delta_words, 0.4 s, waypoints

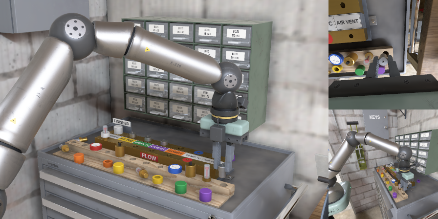R 147 422 947, 1 100 0, 83 0 -56, 21. Camera 493, 0 28 96, 100 0 0

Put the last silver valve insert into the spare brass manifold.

R left 67 up 11 away 149 tipaway 0 close 8
